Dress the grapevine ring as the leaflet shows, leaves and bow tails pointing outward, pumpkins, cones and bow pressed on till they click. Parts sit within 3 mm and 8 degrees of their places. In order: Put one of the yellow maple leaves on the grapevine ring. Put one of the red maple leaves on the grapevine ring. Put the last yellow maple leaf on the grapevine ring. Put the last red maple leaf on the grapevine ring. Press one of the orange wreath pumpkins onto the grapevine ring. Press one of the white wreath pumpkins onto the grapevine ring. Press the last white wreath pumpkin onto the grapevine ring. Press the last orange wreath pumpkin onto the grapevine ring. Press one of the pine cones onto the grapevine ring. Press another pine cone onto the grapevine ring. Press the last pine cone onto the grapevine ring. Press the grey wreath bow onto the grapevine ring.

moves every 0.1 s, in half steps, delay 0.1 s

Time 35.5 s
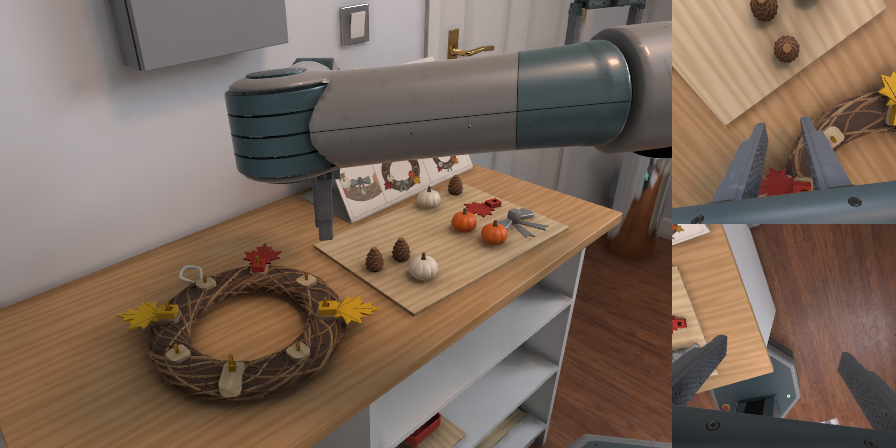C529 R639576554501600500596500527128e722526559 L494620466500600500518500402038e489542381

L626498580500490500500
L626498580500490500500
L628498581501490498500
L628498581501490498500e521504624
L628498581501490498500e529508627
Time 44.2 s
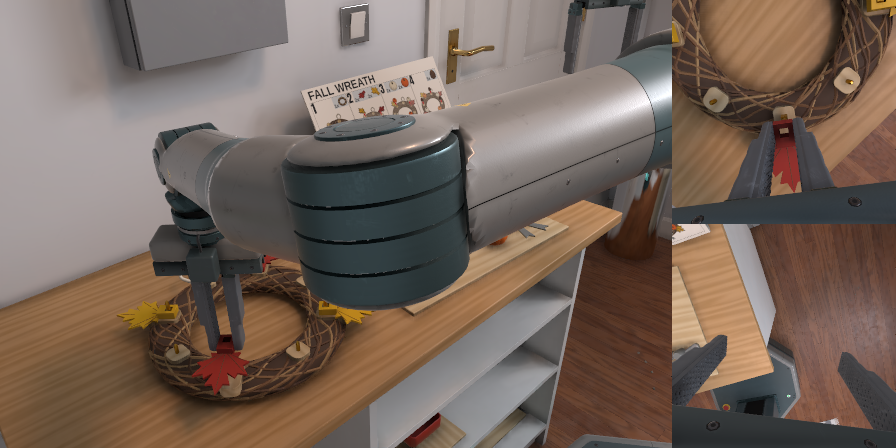C529 R639576554501600500596500527128e722526560 L461622393500600500600500499021e509537324

hold
hold
L504496501
L506496502
hold
hold
L502498501
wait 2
L503504499
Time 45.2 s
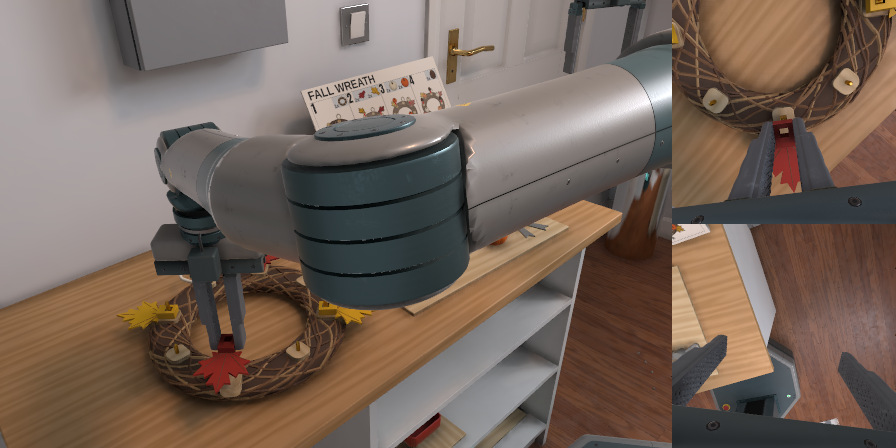C529 R639576554501600500596500527128e722526560 L461622393500600500600500499021e509537324

L503512499
L503526499
L502534501
L503538499
L502536501
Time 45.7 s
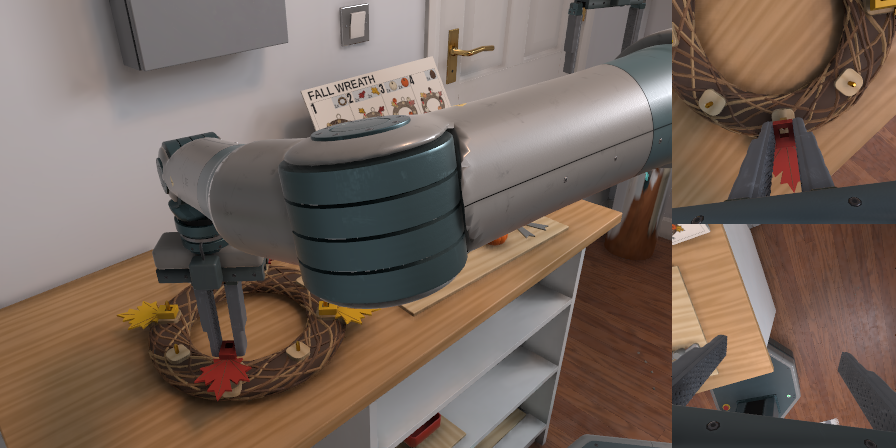C529 R639576554501600500596500527128e722526560 L461626393500600500600500499021e508537325

L503530499
L502524501
hold
L502506501
hold
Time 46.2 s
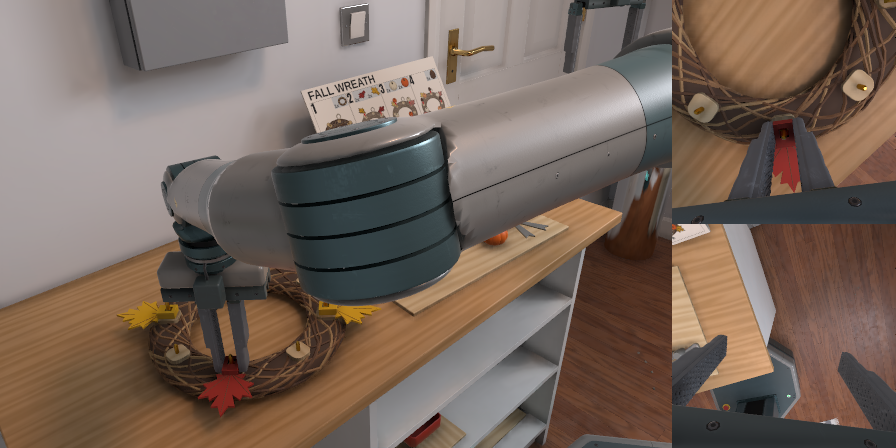C529 R639576554501600500596500527128e722526560 L461632393500600501600500499021e507538326

hold
hold
L503498499500500500540
L503498499500500500540
L503498499500500500536
hold
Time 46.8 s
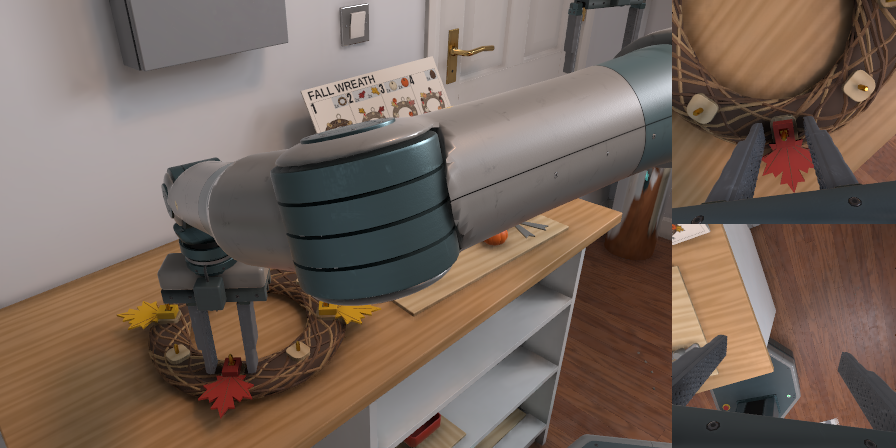C529 R639576554501600500596500527128e722526560 L461633393500600500600500499060e507538327

hold
hold
L504486501
L506466502
L520446514
L545434534
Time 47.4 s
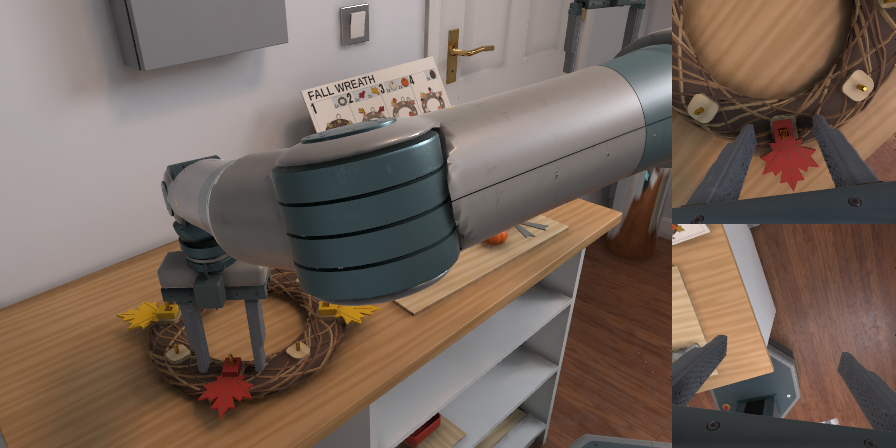C529 R639576554501600500596499527128e722526560 L461631393500600500600500499066e507538326

L572438558
L595456577
L608474588
L614488593
L617494592
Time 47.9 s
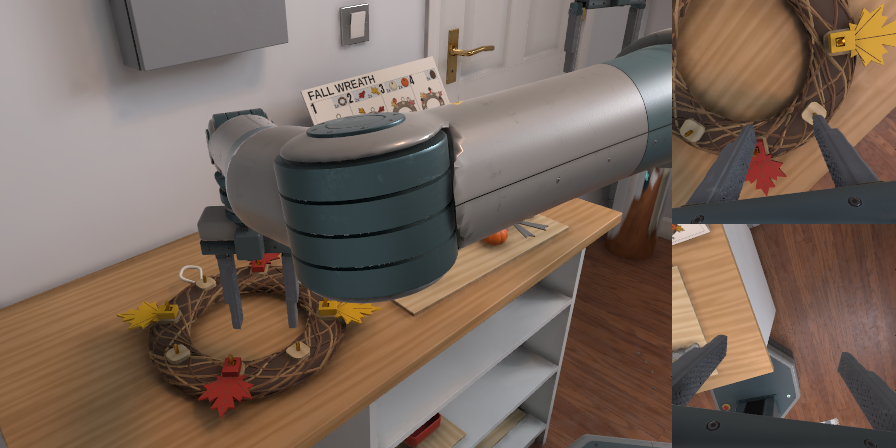C529 R639576554501600500596499527128e722526560 L475621405499600500600501499066e507537327

L617498592
Re498500499 L619498592e458510576
L618498594e454508587
L618496594
L616498594
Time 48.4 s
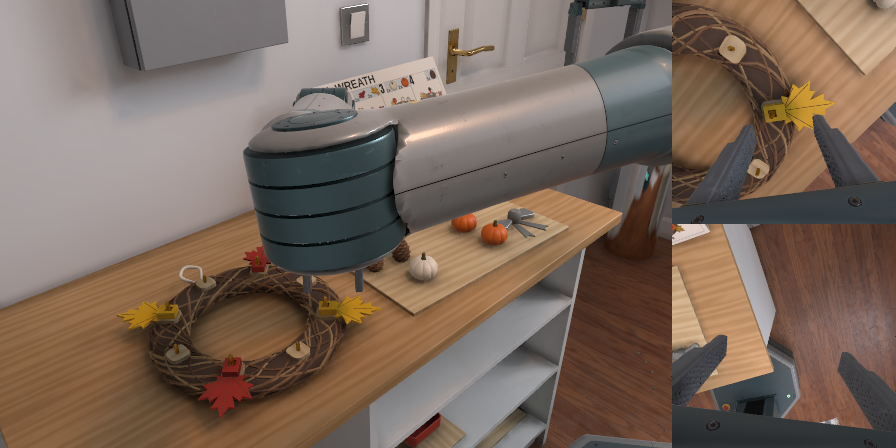C529 R639576554501600500596499527128e722526560 L498621424499600500600501499066e500540340

L617498592
L617498592
L619498592e465516647
L616498594e472510658
L616498594e480512664
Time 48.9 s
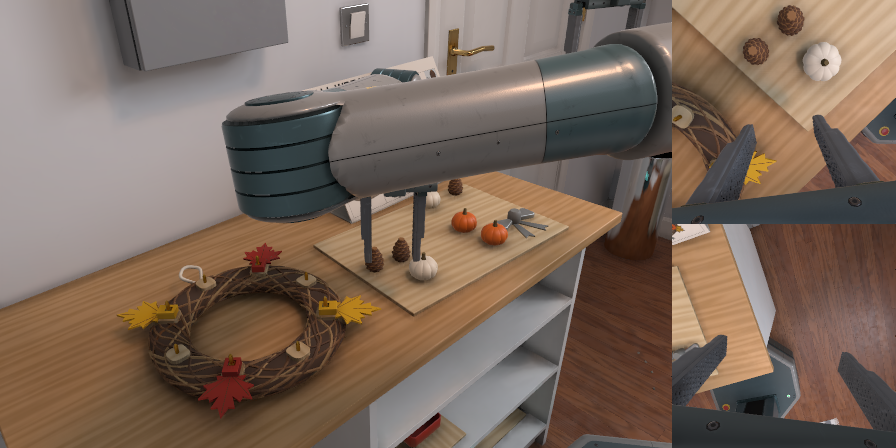C529 R639576554501600500596499527128e722526560 L522621443499600500600501499066e491543364

L616498594
L616498594
L617498592
L617498592
L619500592e537512672
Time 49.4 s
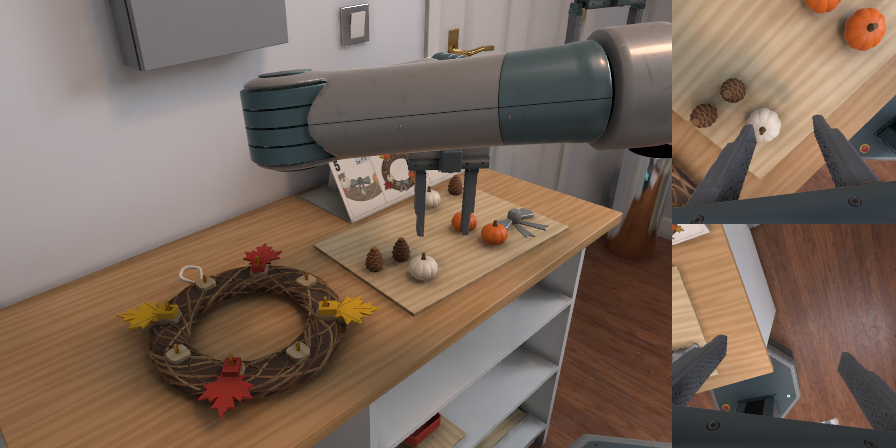C529 R639576554501600500596499527128e722526560 L545621462499600500600501499066e490546399

L613504590e547514663
L607508586
L591516571
L568526552
L542526531
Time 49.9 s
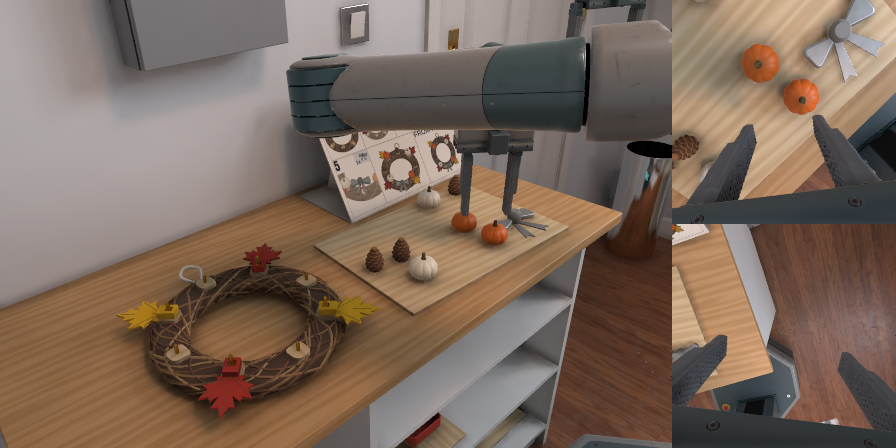C529 R639576554501600500596500527128e722526559 L568622480499600500600501499066e499549432

L520518514
hold
hold
hold
hold
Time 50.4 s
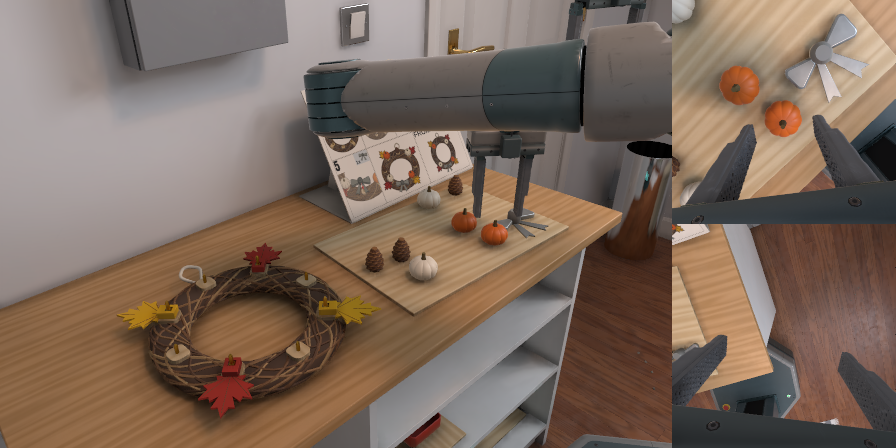C529 R639576554500600500596500527128e722526559 L573626484500600500600500499066e503553438

hold
hold
L498500495
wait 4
L500518496
L500540496
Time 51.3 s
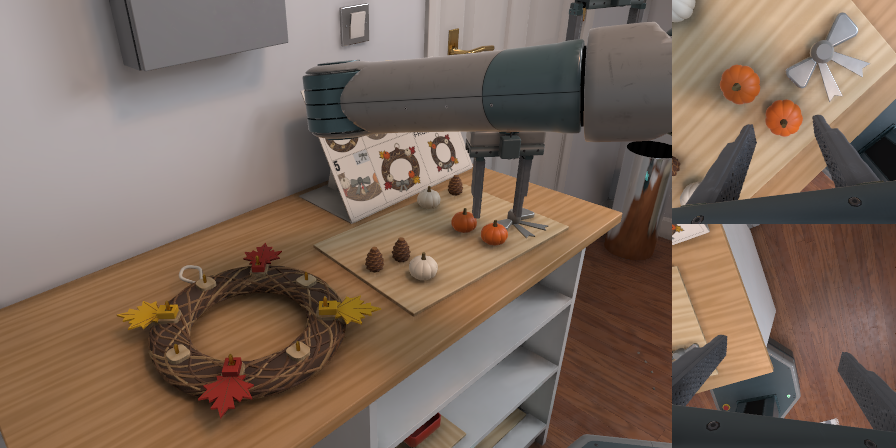C529 R639576554500600500596500527128e722526559 L573626484500600500600500499066e502553437

L500562496
L499568497
L501560498
L501544498
L501524498
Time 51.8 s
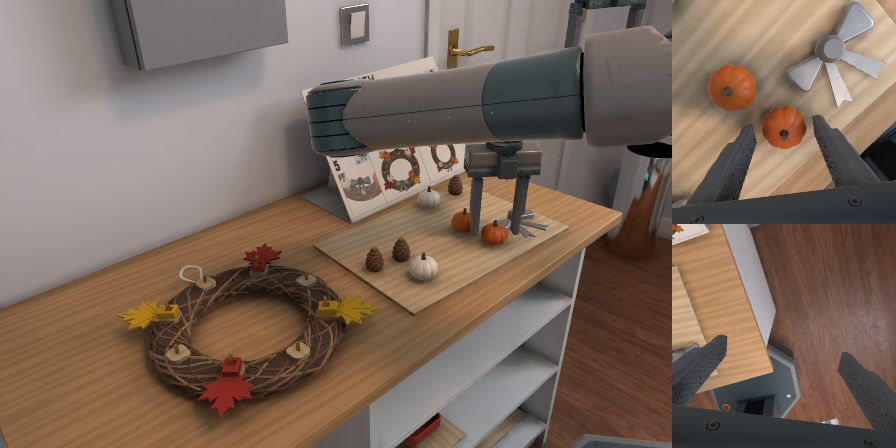C529 R639576554500600500596500527128e722526559 L573637484500600500600500499066e503560436

hold
hold
hold
L501498498500500500468
hold
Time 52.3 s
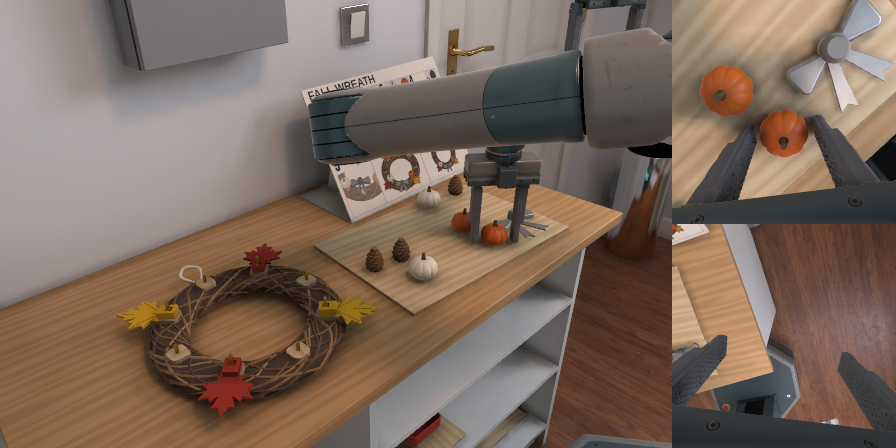C529 R639576554500600500596500527128e722526559 L573640484500600500600500499065e504562436

hold
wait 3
L499482497
L497464497
L485436488
L471418476e474438473
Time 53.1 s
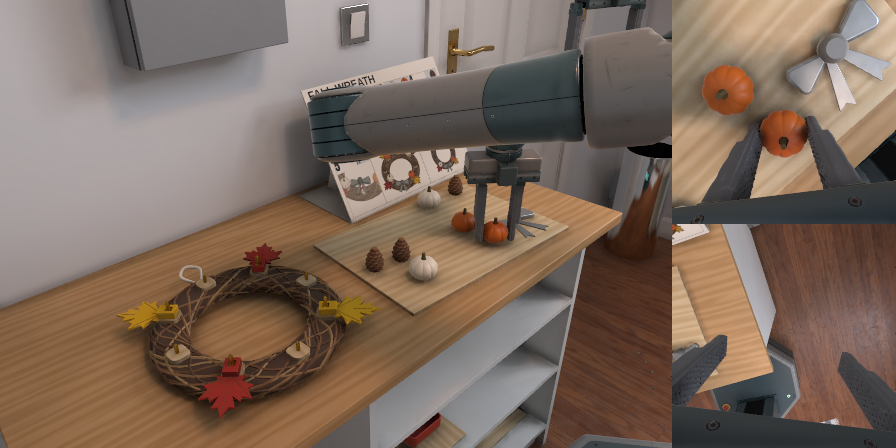C529 R639576554500600500596500527128e722526559 L573637484500600500600500499049e503559436

L446412456
L422420436
L404438421
L392454414
L386468412
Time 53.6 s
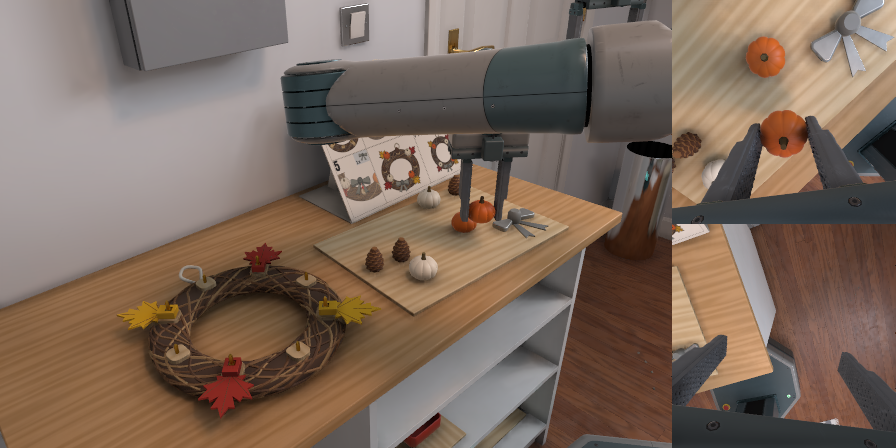C529 R639576554500600499596500527128e722526559 L561622475500600501600500499049e495549422

L384478411
L385486409
L385490409e492476336
L385496409
L385498409
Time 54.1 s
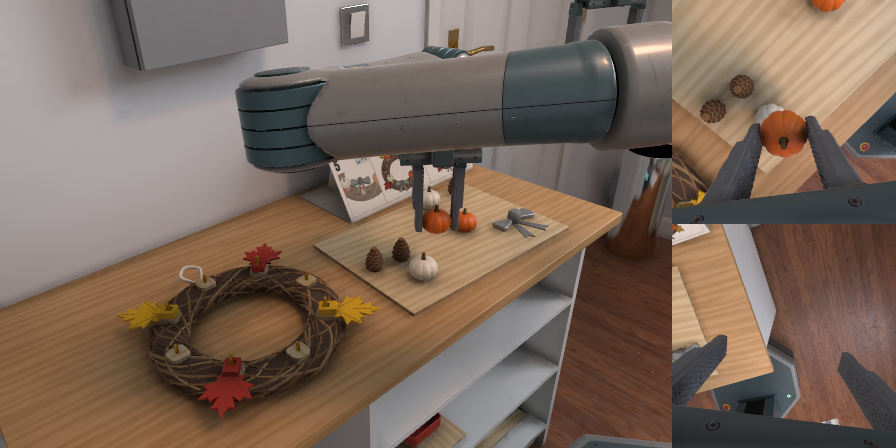C529 R639576554500600500596500527128e722526559 L538618458501600500600499499049e489544388

L385500409
L385502409
L385504409
L385506409
L390508413
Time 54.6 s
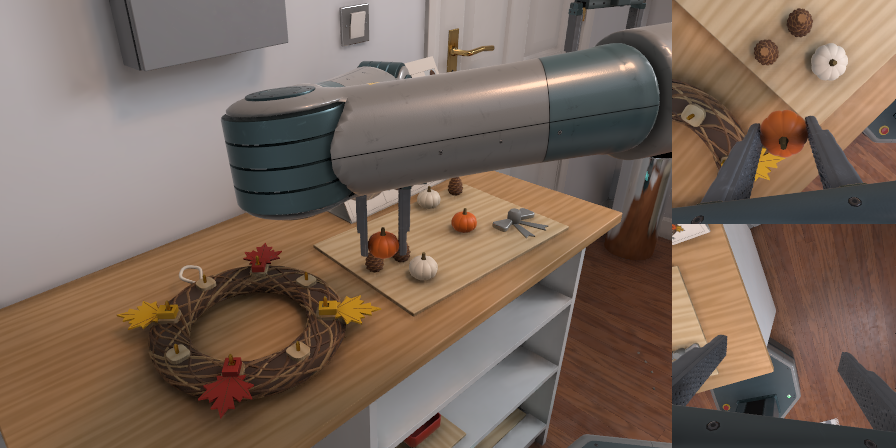C529 R639576554500600500596500527128e722526559 L514618440501600500600499499049e493541357

L398512420
L419518437
L442522455
L468516473
hold
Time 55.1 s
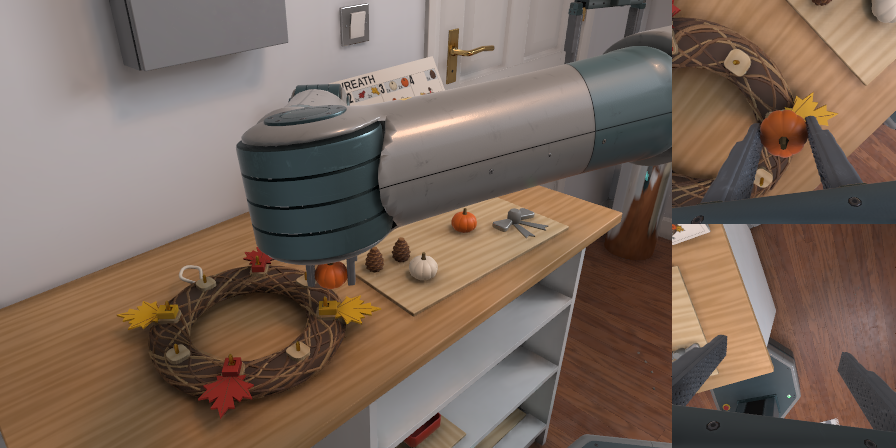C529 R639576554501600500596500527128e722526560 L494621425501600500600499499049e499540341

hold
hold
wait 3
L506498502
hold
hold
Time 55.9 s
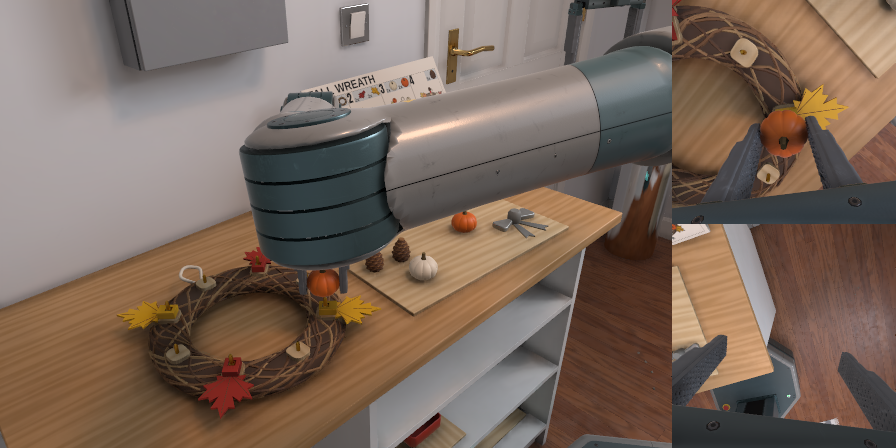C529 R639576554501600500596500527128e722526560 L492623423500600500600500499049e500540340

hold
hold
L502504501
L502512501
L502518501
L503522499
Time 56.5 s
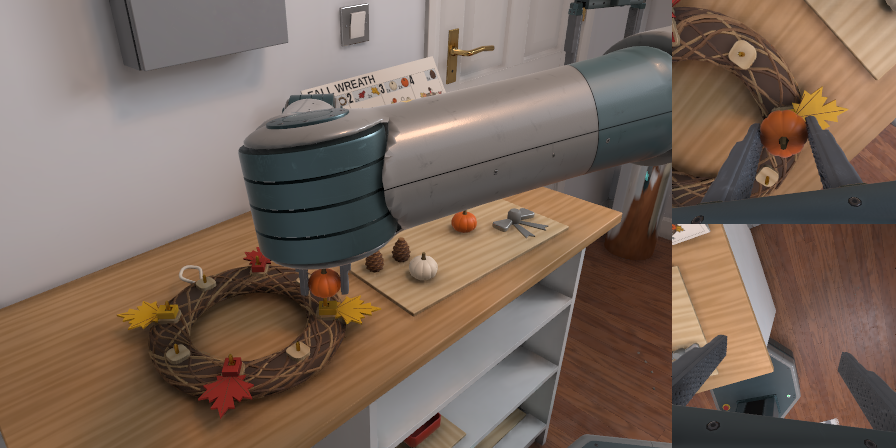C529 R639576554501600500596500527128e722526560 L492624424500600500600500499049e499540340

L503524499
L503526499
L503526499
L503526499
L503522499
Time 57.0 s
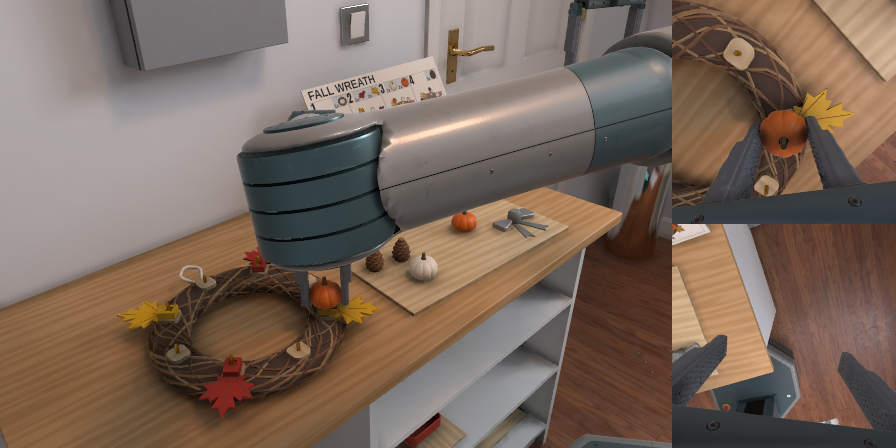C529 R639576554501600500596500527128e722526560 L492629424500600500600500499049e499541341

L503522499
hold
hold
L503508499
L503496499
L503494499
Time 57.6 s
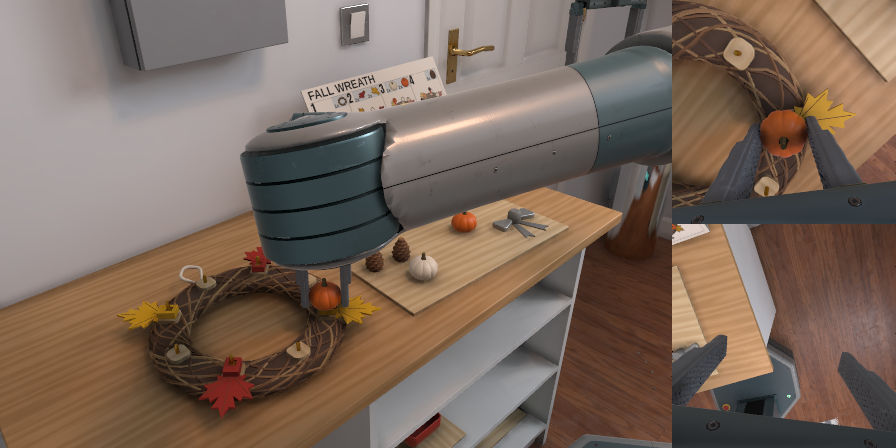C529 R639576554500600500596500527128e722526560 L492629424499600500600501499049e499542341

hold
hold
hold
hold
hold
L504494500500500500516
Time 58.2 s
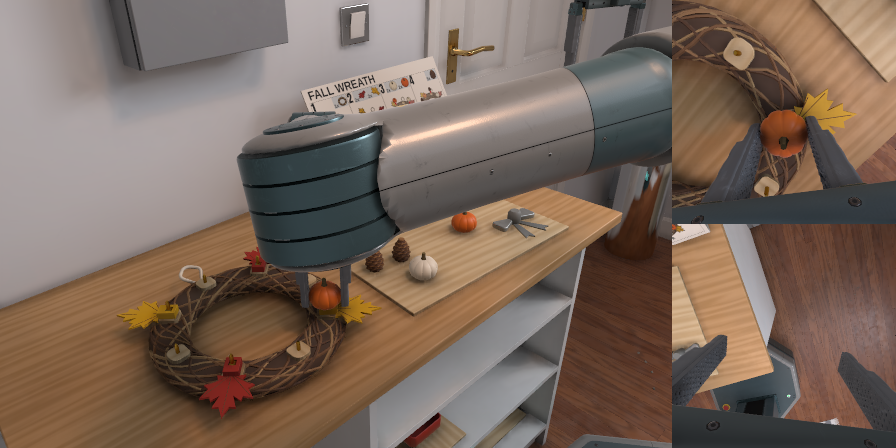C529 R639576554501600500596500527128e722526560 L492629424500600500600500499049e499542341

hold
hold
hold
L500488500
L502470501
L511446506
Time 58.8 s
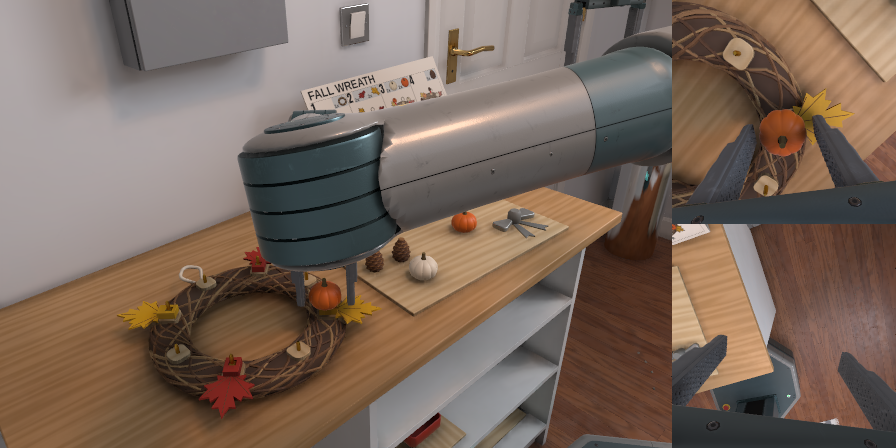C529 R639576554501600500596500527128e722526560 L493628424500600500600500499065e499541341

L526422516
L547416535e485484528
L570424552e474484550
L588446568
L600466575
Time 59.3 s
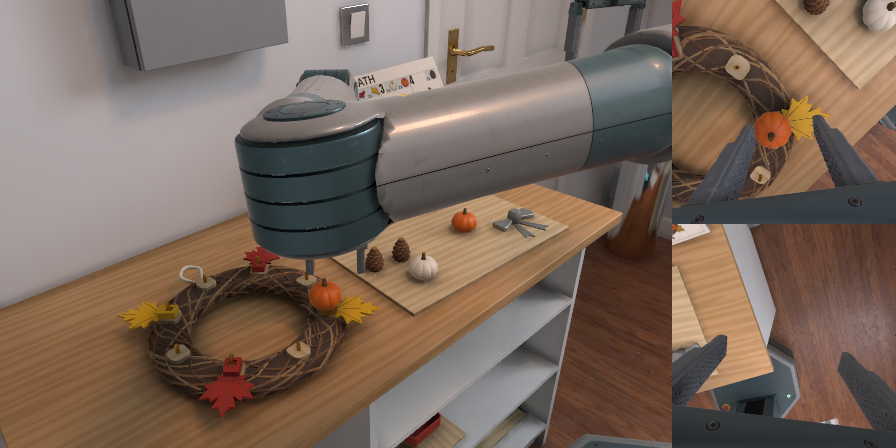C529 R639576553501600500596500527128e722526560 L498615429499600501600501499065e498539344

L603482578
L606492581
L606506581
L605520579e474512629
L597538571
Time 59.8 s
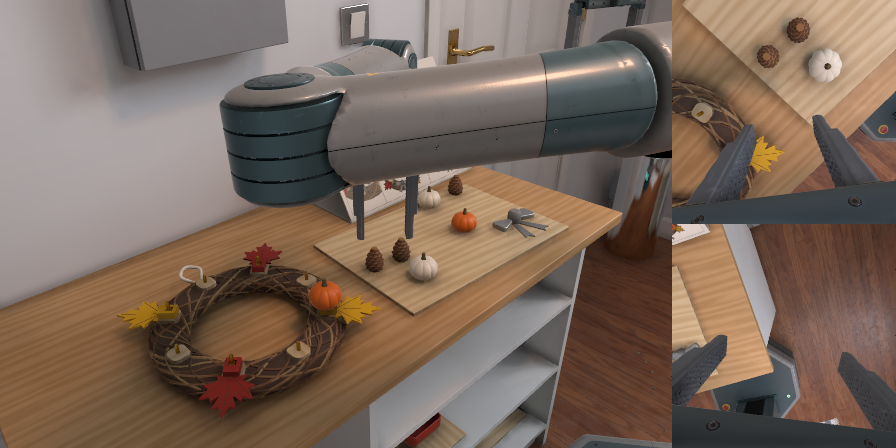C529 R639576554501600500596499527128e722526560 L519611445499600500600501499065e491539365

L582556561
L560566544
L538564525
L519548512
L507528503
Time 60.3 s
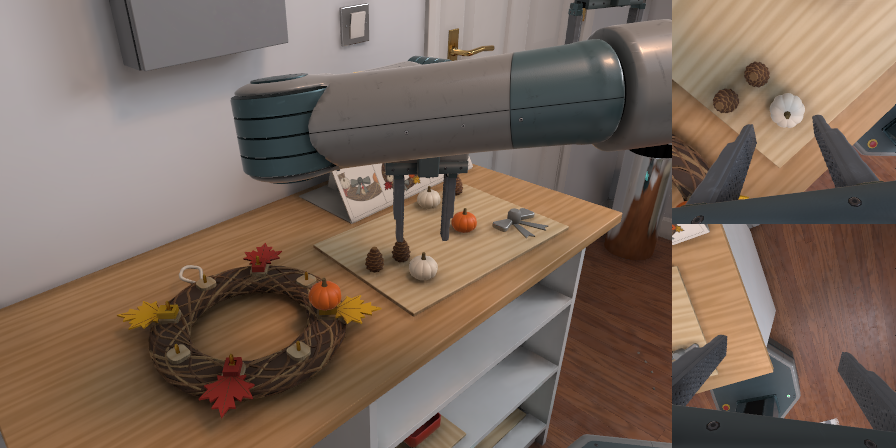C529 R639576554501600500596500527128e722526560 L534622456499600499600501499065e489545386

hold
hold
hold
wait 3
L500498496
hold
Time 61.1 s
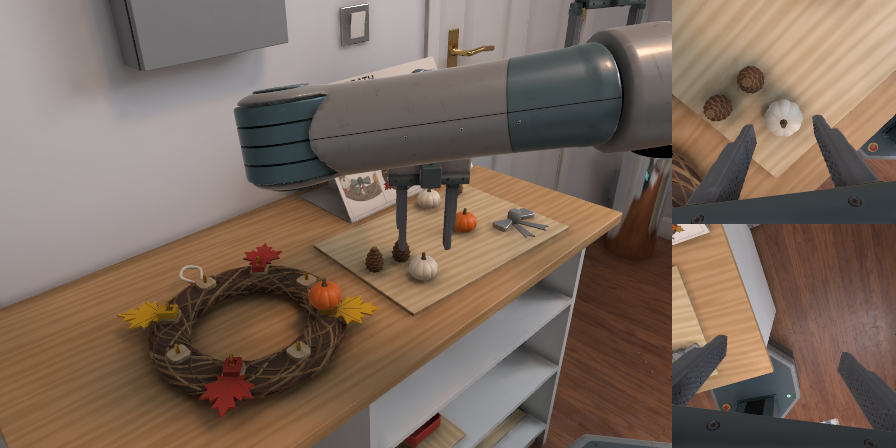C529 R639576554501600500596500527128e722526560 L535626457500600500600500499065e489547387

hold
hold
hold
L501520498
L501540498
L501562498
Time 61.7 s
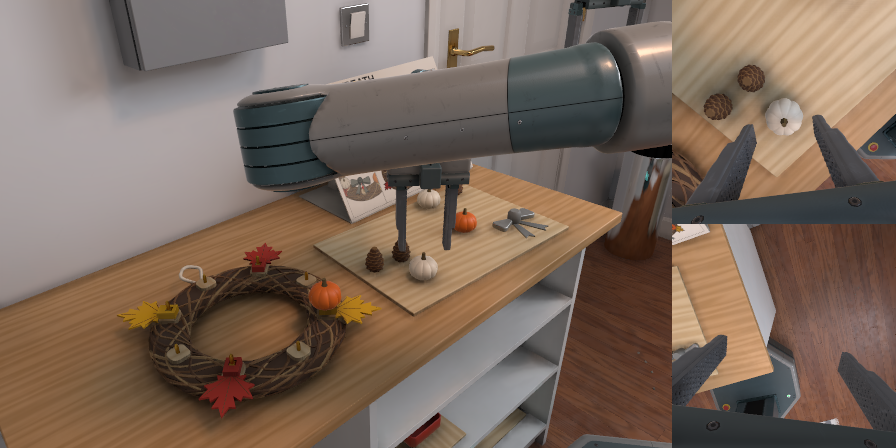C529 R639576554501600500596500527128e722526560 L535626457500600500600500499065e489547386

L501568498
L503560499e502524507
L503544499
L503524499
hold
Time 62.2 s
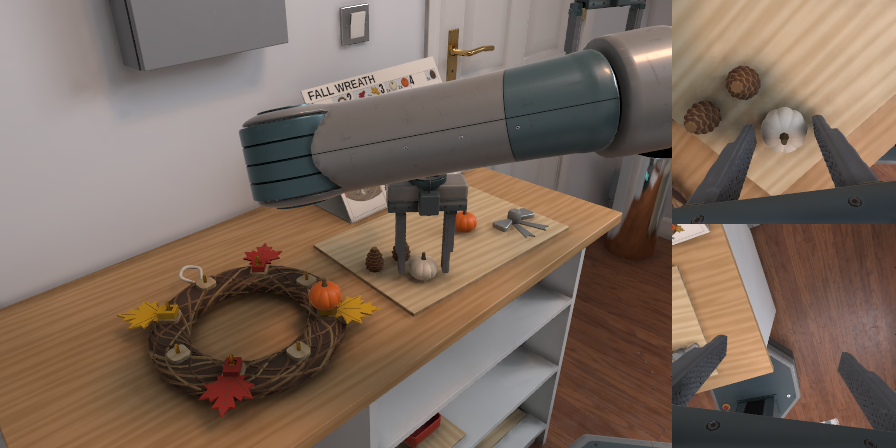C529 R639576554501600500596500527128e722526560 L535638457500600500600500499065e490553387

hold
hold
hold
L500500500500500500468
hold
hold
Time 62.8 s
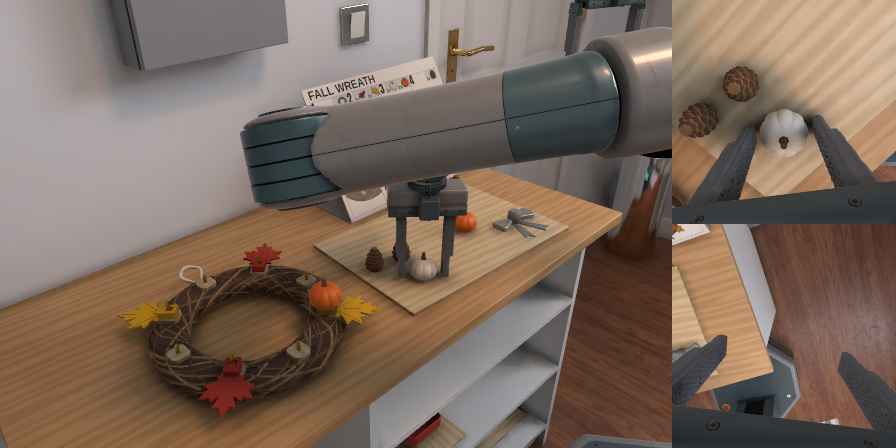C529 R639576554501600500596500527128e722526560 L535640457500600500600500499051e490554387

L503498499
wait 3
L501482498
L499464497
L494434493
L488410487
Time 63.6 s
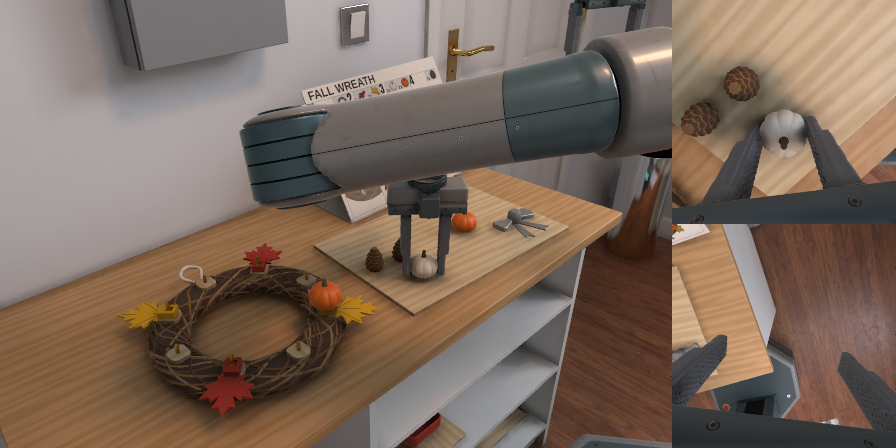C529 R639576554501600500596500527128e722526560 L535638457500600500600500499049e490553387

L471394474
L454390457
L435400441
L419414426
L408436416
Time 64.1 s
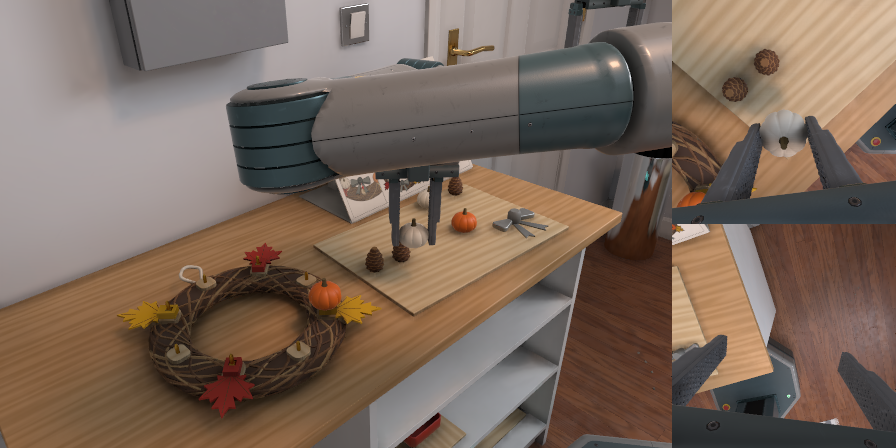C529 R639576554500600500596500527128e722526560 L528618451500600501600500499049e489543376

L402452409
L398466408
L397476405
L395486404
L393492404
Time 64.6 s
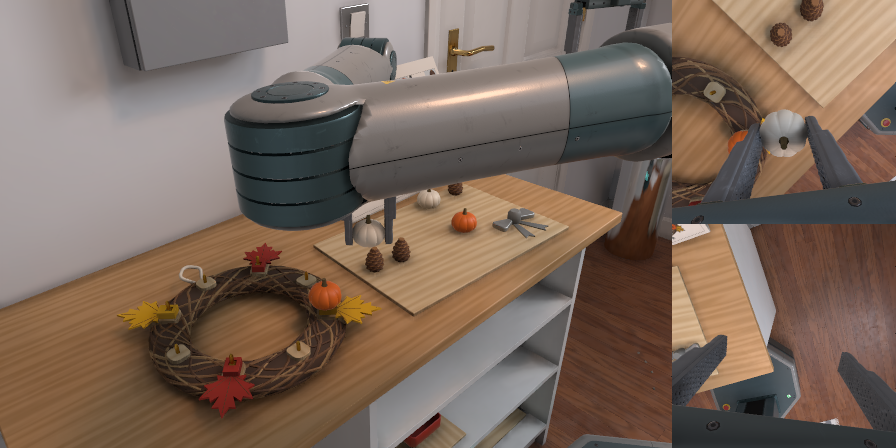C529 R639576554500600500596500527128e722526559 L508608434500600500600500499049e495538349

L393498404
L393502404
L395506404
L395510404499500502500
L395518404
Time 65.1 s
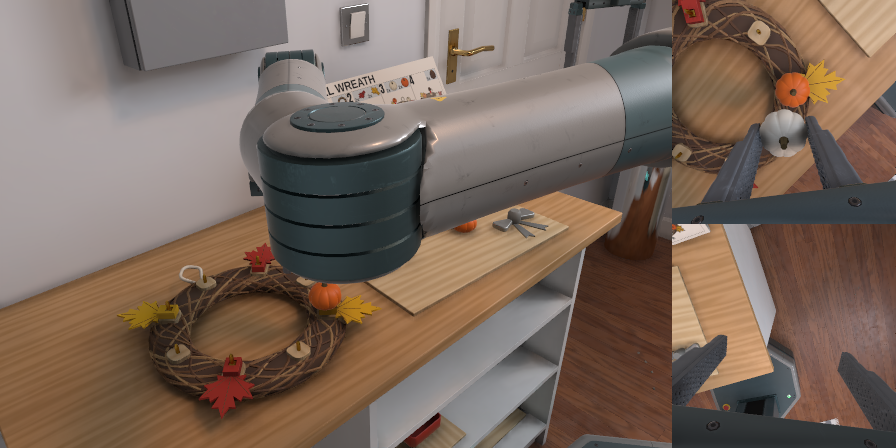C529 R639576554501600500596500527128e722526560 L486608414501600500600499499049e504537331

L398528408
L408542416
Re499500502 L421554427e509508488
L443558448
L467554468
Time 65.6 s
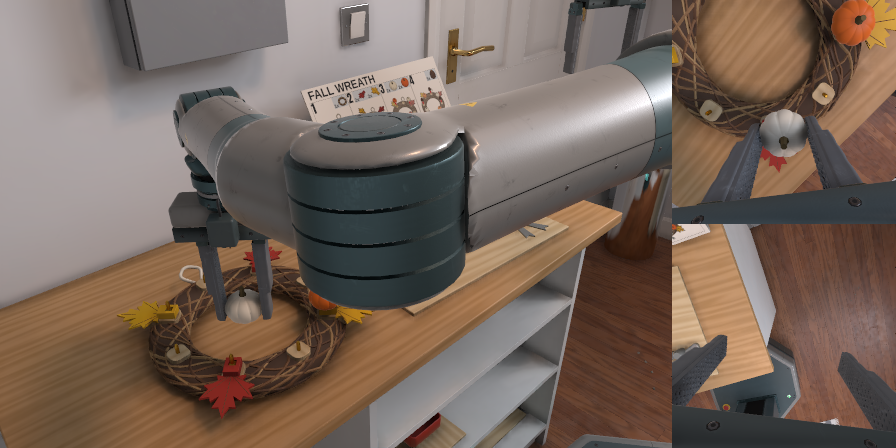C529 R639576554501600500596500527128e722526560 L465615397501600500600499499049e509537324

L486536486
L498518495
hold
hold
L503498499
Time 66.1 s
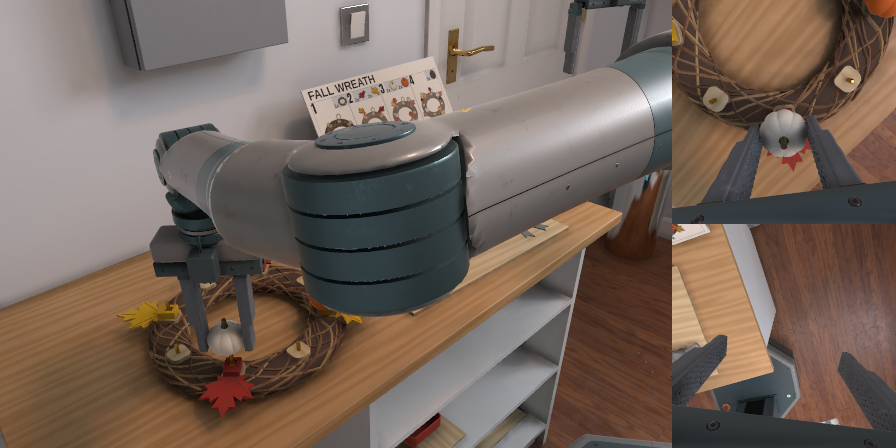C529 R639576554501600500596500527128e722526559 L461623393500600500600500499049e509538324

hold
hold
hold
L504496501
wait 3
L504504501
L504510500
L504518500
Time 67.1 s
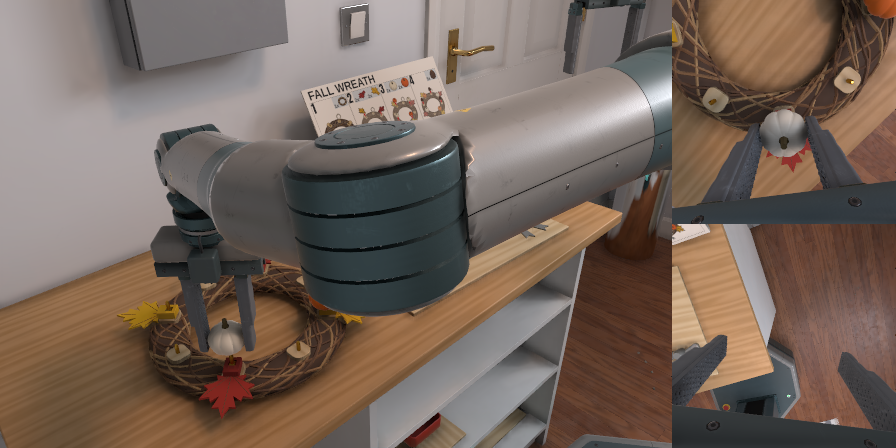C529 R639576554501600500596500527128e722526560 L461623393500600500600500499049e509538324

L503522499
L502526501
L502526501
L502524501
L503524499
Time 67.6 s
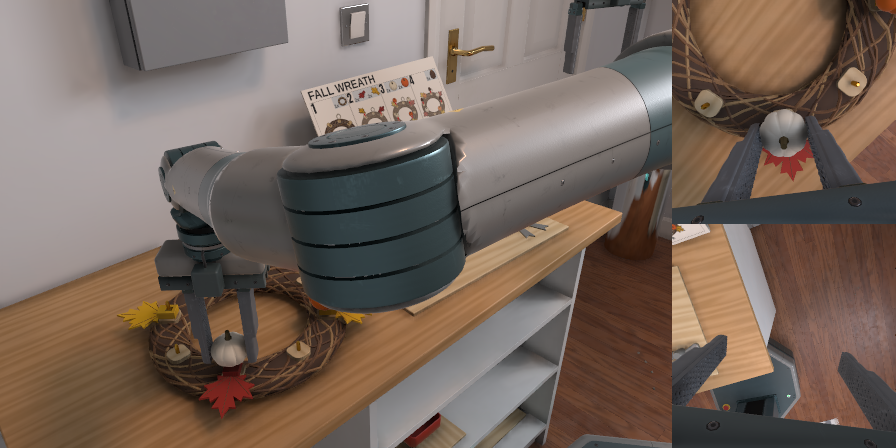C529 R639576554501600500596500527128e722526560 L461628393500600500600500499049e508538325

L503520499
L503522499
hold
hold
L503506499
L503496499
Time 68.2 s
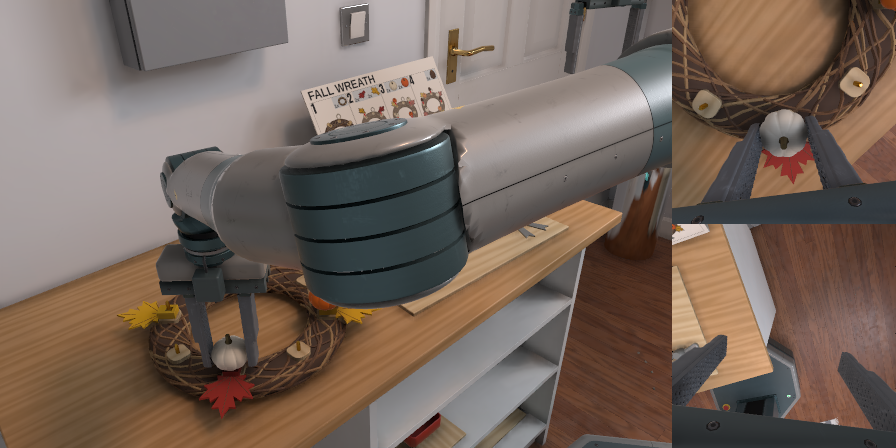C529 R640576554500600500596500527128e722526560 L461629393500600500600500499049e508538326

L503492499
hold
hold
L504492501
hold
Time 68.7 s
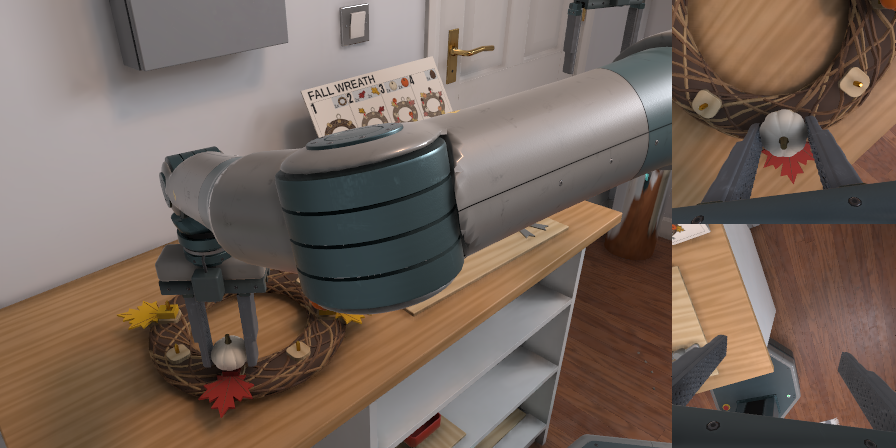C529 R639576554501600500596499527128e722526560 L461629393500600500600500499049e508538325

hold
hold
L503496499
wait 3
L503496499500500500517
hold
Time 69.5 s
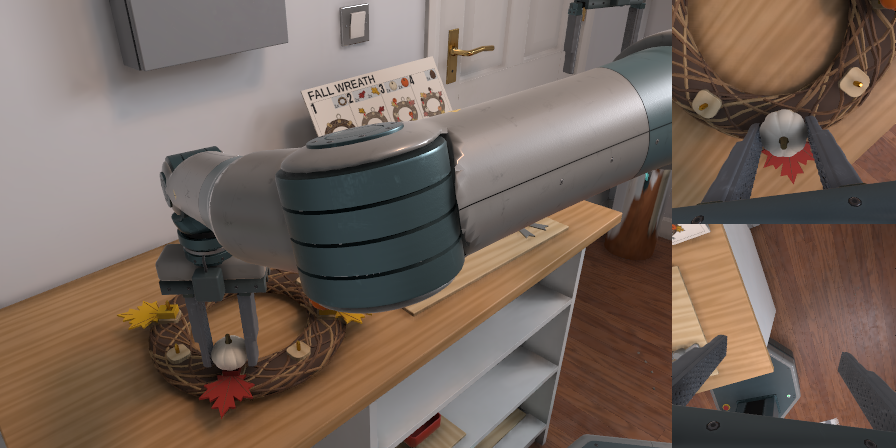C529 R639576554501600500596499527128e722526559 L461629393500600500600500499049e508538325

hold
hold
L502496501
L504478501
L505454504
L516428521
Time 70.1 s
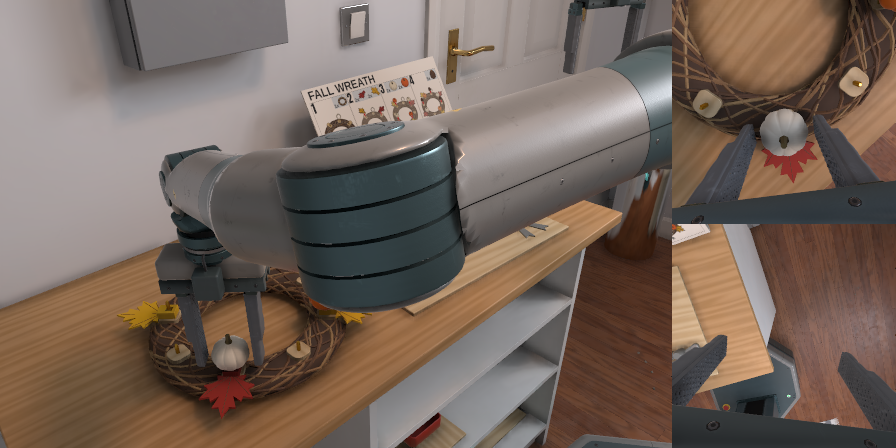C529 R639576554501600500596499527128e722526560 L461628393500600500600500499066e508538325

L529416541
L548430572
L564454595
L575478612
L578490620
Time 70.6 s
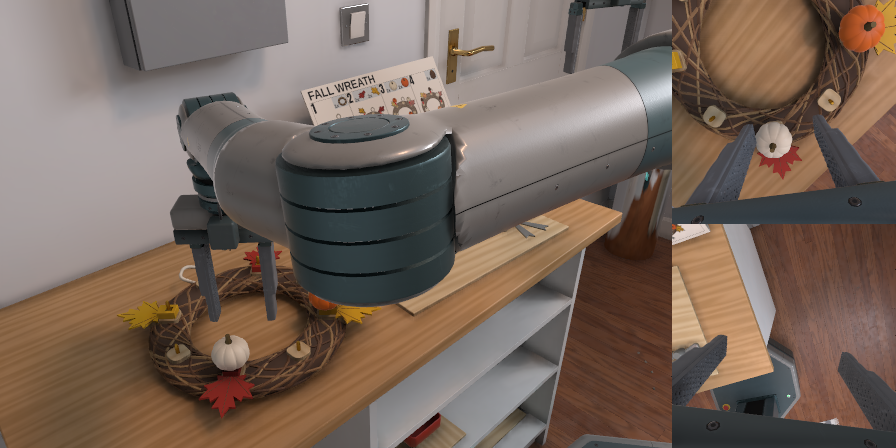C529 R639576553501600500596499527128e722526560 L467615402500600500600500499066e507537327

L580496621
L582498621
L582498621e452506597
L582498621
L580496622
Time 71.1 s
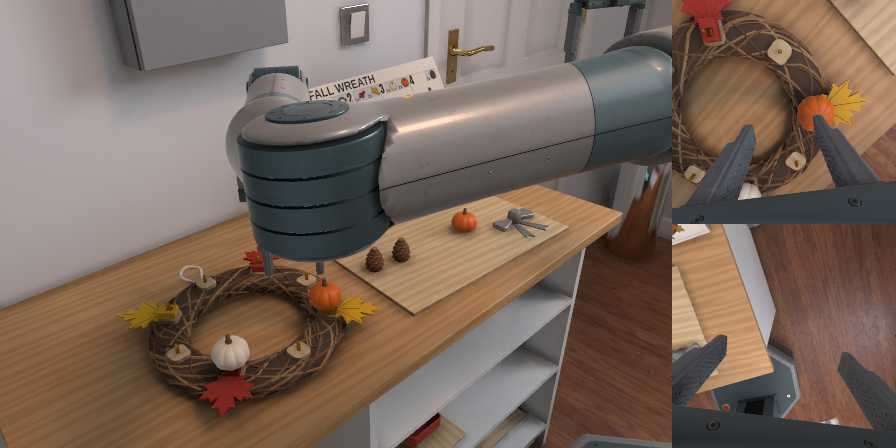C529 R639576554501600500596499527128e722526560 L483614427500600500600500499066e498539344

L580498622
L582498623
L582498621e472504635
L582498621
L580498621
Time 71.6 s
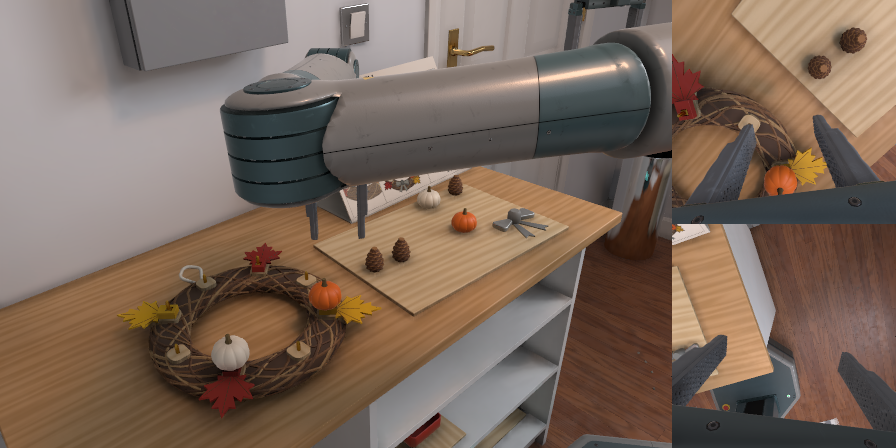C529 R639576554501600500596499527128e722526559 L499614452500600499600500499066e490541368

L580496622
L580498621
L580498621
L580498621
L580498621e525506642
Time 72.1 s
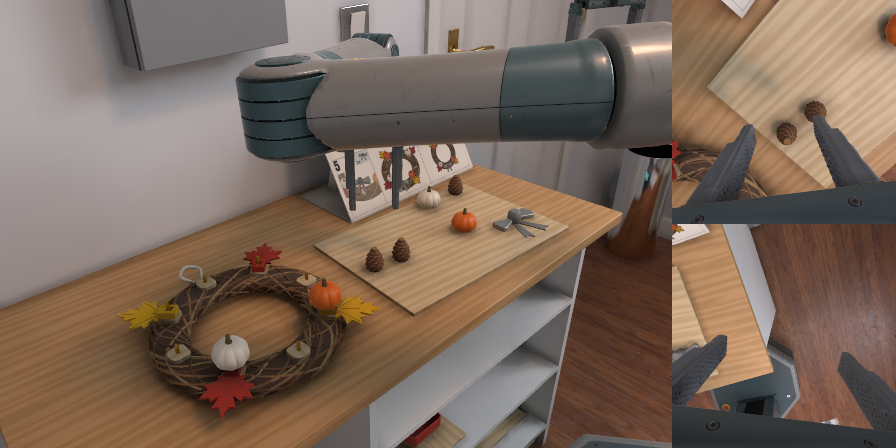C529 R639576554501600500596500527128e722526559 L516614477500600499600500499066e489542397

L580498621e532502641
L580498621e541502640
L580498621e548502638
L580498622
L578502620
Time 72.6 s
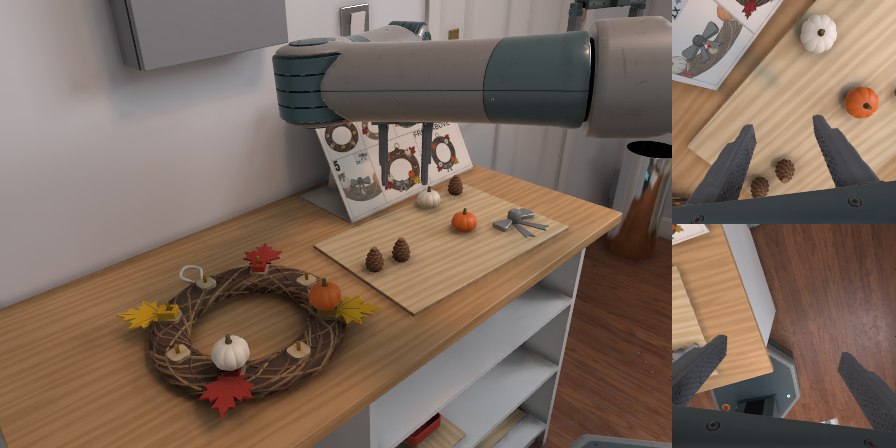C529 R639576554501600500596500527128e722526559 L534614505500600499600500499066e498543431

L570520608
L560544589
L542560559
L522560532
L508542512
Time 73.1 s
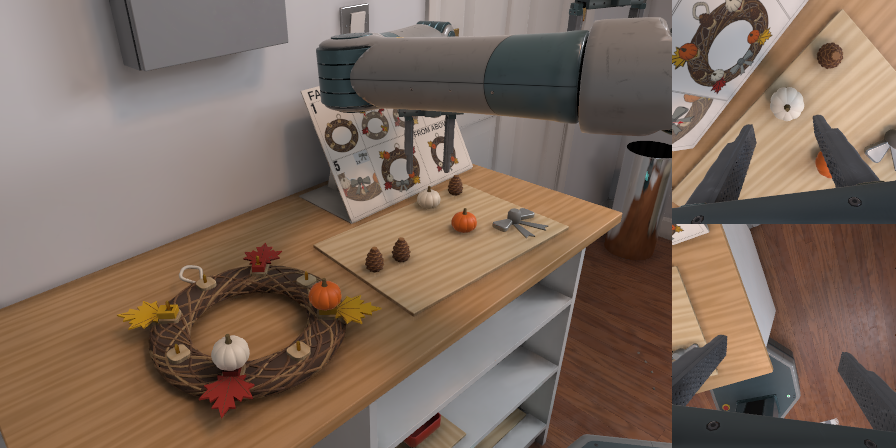C529 R640576554500600500596500527128e722526559 L546620523500600499600500499066e508547448

L501522503
hold
hold
hold
hold
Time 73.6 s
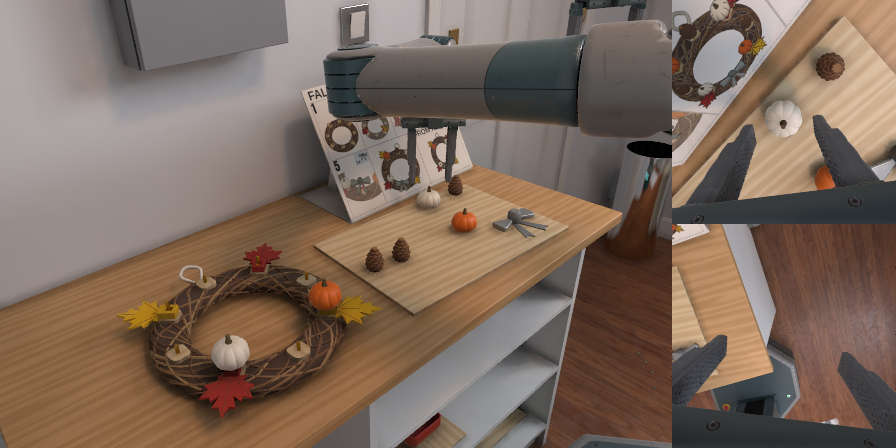C529 R639576554500600500596500527128e722526559 L547626525500600500600500499066e509550449

hold
L500498496
L498498493
hold
L498498495
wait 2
L499520497
